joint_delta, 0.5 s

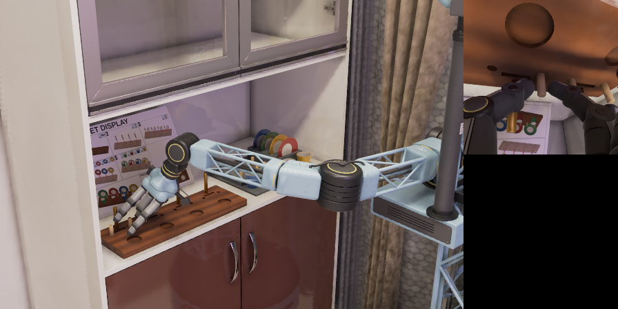R joints -93 87 -95 69 92 65 -85, 605 792 55, 45 24 -86, -34 94 8, 18, tips 0 -21 175, 30 105 172, 0 20 178, -30 105 172. Torso joints 463. Camera -949 1700 970, 72 -58 -37, -63 -77 -1

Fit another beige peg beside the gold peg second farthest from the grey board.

R488487497516489507495503t500499500i500519486m500501500r500519486
